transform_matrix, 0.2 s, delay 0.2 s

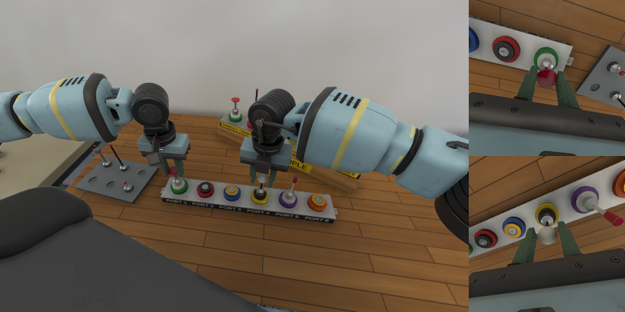R 478 93 113, 0 -1 -100, 12 -99 1, 36. L 411 331 108, -1 0 -100, -31 95 0, 30. Base. Head 24 45. Camera 160 33 519, 65 29 -71, 41 -91 0
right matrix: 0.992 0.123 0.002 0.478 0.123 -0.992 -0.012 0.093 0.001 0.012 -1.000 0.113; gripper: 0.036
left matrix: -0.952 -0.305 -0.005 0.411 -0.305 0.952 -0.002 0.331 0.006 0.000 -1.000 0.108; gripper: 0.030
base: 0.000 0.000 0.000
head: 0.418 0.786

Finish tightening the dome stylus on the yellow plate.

right matrix: 0.995 -0.104 0.000 0.478 -0.104 -0.994 -0.011 0.094 0.001 0.011 -1.000 0.113; gripper: 0.000
left matrix: -0.855 0.519 0.000 0.412 0.519 0.854 -0.009 0.330 -0.005 -0.008 -1.000 0.107; gripper: 0.026
